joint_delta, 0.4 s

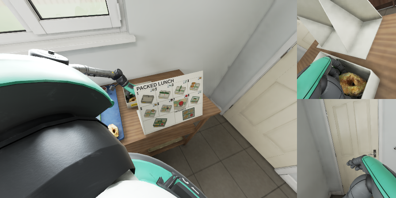R joints -11 124 37 137 52 -59 143, 472 -161 1376, 67 44 -60, 69 -65 30, 96, tips 15 -12 123, 21 106 124, 4 106 125, -13 107 122, -28 104 102. L joints 56 79 -92 75 -39 52 78, 371 453 890, 0 -1 -100, -39 92 -1, 39, tips 15 -8 124, 15 -79 125, 6 -45 64, -10 -43 57, -22 -41 52. Torso joints 398. Base. Head 40 48. Camera 66 51 1455, 50 43 -75, 64 -77 -1

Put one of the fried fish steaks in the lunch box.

L497496500496502502493499t500501500m500500500r500500500l501500500 B500500500
